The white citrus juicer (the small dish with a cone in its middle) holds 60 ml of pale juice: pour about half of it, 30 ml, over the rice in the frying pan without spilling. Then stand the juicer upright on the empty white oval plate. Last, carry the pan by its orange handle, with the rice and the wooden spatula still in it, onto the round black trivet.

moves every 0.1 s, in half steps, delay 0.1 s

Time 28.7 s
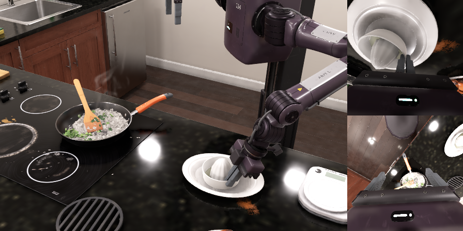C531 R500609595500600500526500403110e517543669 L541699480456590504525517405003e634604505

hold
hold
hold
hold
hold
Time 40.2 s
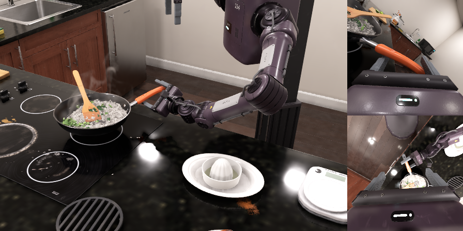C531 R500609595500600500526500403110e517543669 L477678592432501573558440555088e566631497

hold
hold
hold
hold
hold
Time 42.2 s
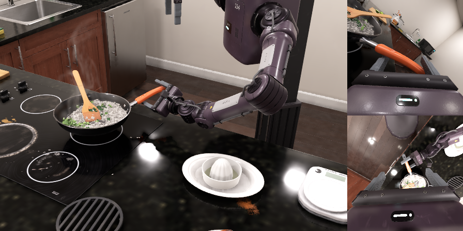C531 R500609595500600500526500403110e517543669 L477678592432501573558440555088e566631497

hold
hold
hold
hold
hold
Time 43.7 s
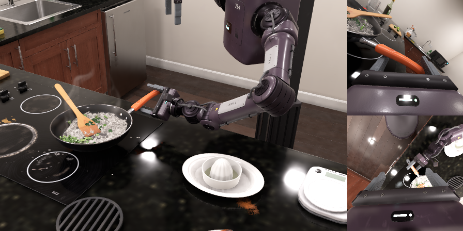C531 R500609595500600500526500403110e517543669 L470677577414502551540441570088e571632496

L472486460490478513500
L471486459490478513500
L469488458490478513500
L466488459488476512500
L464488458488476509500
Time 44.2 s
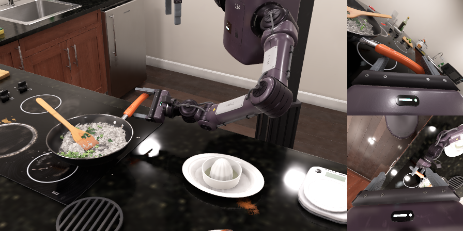C531 R500609595500600500526500403110e517543669 L462676566405501531525440576088e570634497

L464488455488478509500
L465488454487478511500
L464490451487476511500
L462490450486476508500
L463492448487478506500e473508514
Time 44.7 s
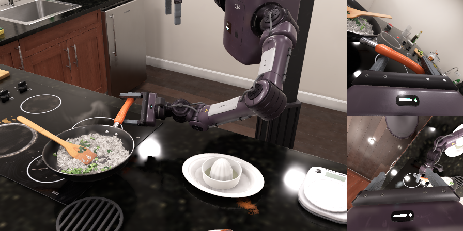C531 R500609595500600500526500403110e517543669 L451675552400501507505440580088e566637500

L463490445486478508500
L461490444484476507500
L460492442484476504500
L461494440484476504500
L463496436484476504500
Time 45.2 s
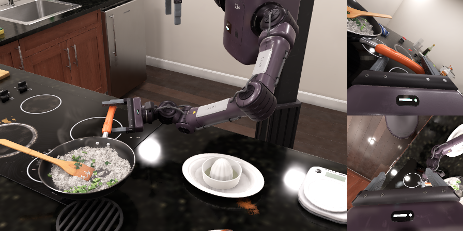C531 R500609595500600500526500403110e517543669 L439675534402501481484440578088e559641504

L462496434483476502500
L462498431484476500500
L463500432483478502500
L468506432483478502500e463508532
L479508441484484500500
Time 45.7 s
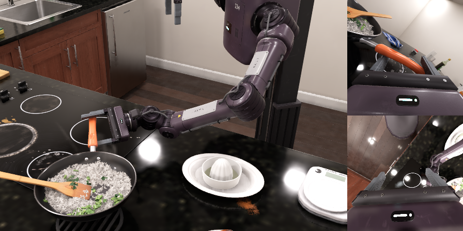C531 R500609595500600500526500403110e517543669 L427677514408501460468440573088e552644511

L491510453483490497500
L500512468483494497500
L505512480
L505510491
L505508499
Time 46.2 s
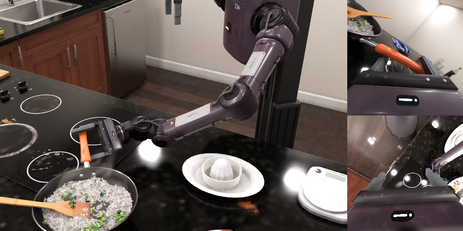C531 R500609595500600500526500403110e517543670 L425682503411501454463439570088e551646513

L503502502487500499500
L503498502491500499500
L503494502494500499500
L505498503494498499500
hold
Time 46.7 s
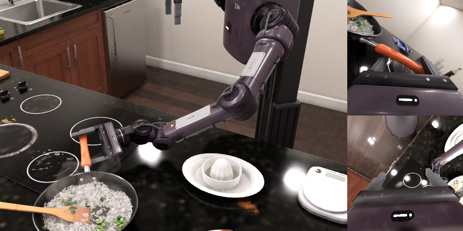C531 R500608595500600500526500403110e517543670 L425684503411501454464437569087e551646513

hold
hold
hold
hold
L503492502494500499500
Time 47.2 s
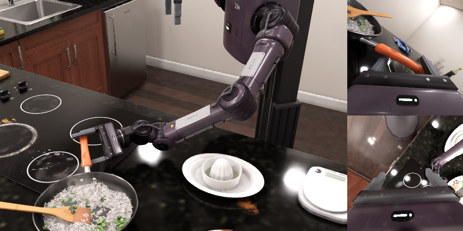C531 R500609595500600500526500403110e517543669 L425685503411501454463438569086e550647514

hold
hold
hold
hold
hold
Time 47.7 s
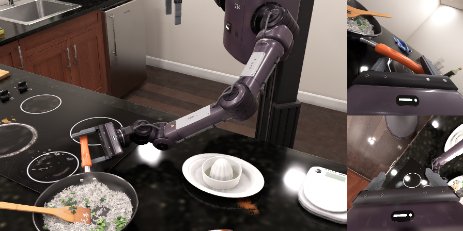C531 R500609595500600500526500403110e517543669 L425685503411501454463437569086e551647514

hold
hold
hold
hold
hold
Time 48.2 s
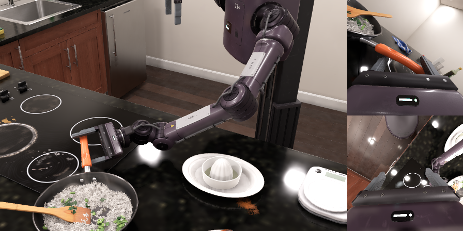C531 R500609595500600500526500403110e517543669 L425685503411501454463437569086e551647514

hold
hold
hold
hold
hold
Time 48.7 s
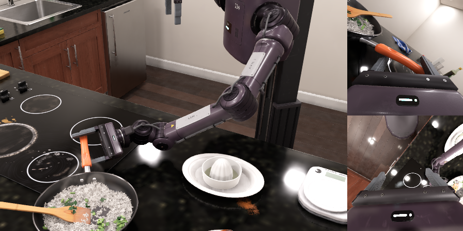C531 R500609595500600500526500403110e517543669 L425685503411501454463437569086e551647514

hold
hold
hold
hold
hold
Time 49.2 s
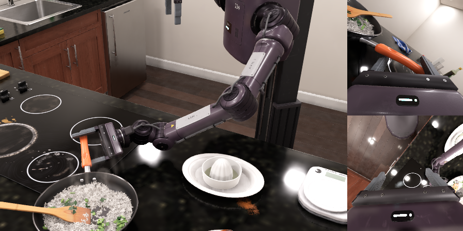C531 R500609595500600500526500403110e517543669 L425685503411501454463437569086e551647514

hold
hold
hold
hold
hold
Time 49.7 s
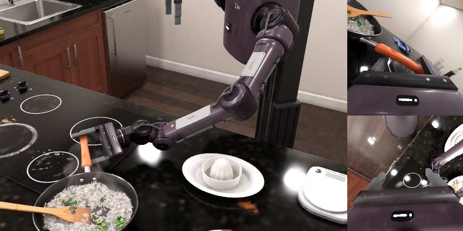C531 R500609595500600500526500403110e517543669 L425685503411501454463437569086e551647514

L502496504500500500500
hold
hold
L502496504
hold
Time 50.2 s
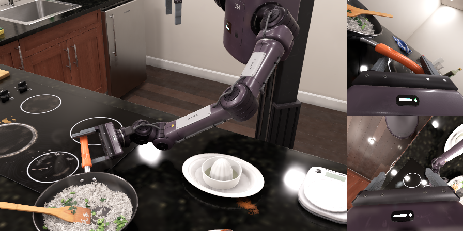C531 R500608595500600500526500403110e517543669 L425685503411502454463437568085e551647514

L502496504500500500500
hold
hold
hold
hold
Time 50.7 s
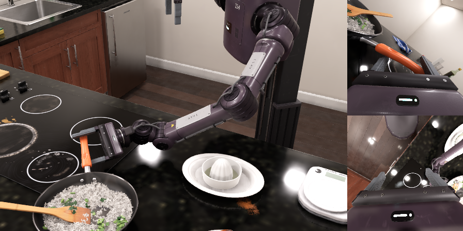C531 R500609595500600500526500403110e517543669 L425685503411502454463436568085e551647514

L502494504496500500525
hold
L502494501
L502494501502500501500
hold
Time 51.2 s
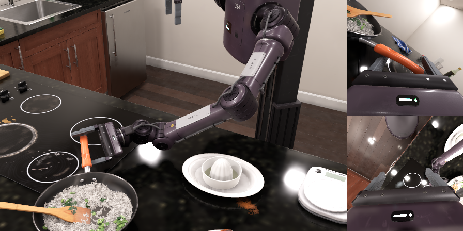C531 R500608595500600500526500403110e517543669 L425684503411501454463437569108e551647513

L505500503502500501500
L516500509
L526498515
L536496521
L542496523
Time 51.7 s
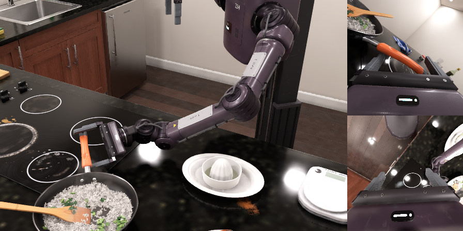C531 R500609595500600500526500403110e517543669 L429684505411501454464436568110e554647511

L544494524
L543490525
L543476525
L541458524
L531440518
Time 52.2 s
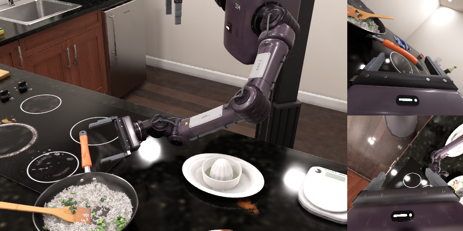C531 R500609595500600500526500403110e517543669 L440682510411501454464436568110e559646508

L517432510
L509442505e504472481
L502460504e500480488
L501478503
hold
